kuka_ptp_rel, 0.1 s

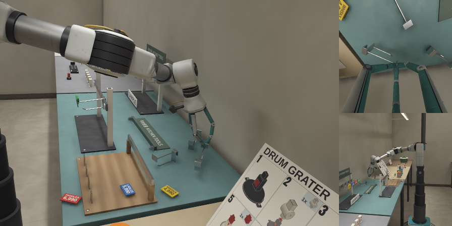R joints 81 30 -102 77 64 -67 11, 758 -218 97, 31 -15 -94, 69 71 11, 0, tips 0 -5 198, 4 4 198, -3 5 199. Torso joints 489. Base. Camera 241 -1043 589, 37 85 -37, 93 -37 9

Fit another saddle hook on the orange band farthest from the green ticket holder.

PTP_REL {A1 1.16, A2 0.93, A3 0.11, A4 4.73, A5 0.42, A6 -1.48, A7 -2.37}
GRIP(47.5)
